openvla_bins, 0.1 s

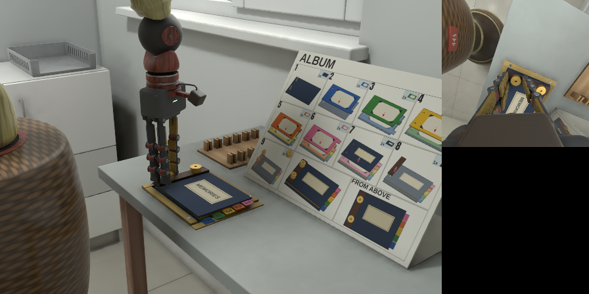R -112 46 999, 0 93 36, 48 -32 82, 34. Base. Camera 452, 0 -93 -37

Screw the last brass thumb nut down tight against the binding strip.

128 128 128 128 90 113 0 128 128 128
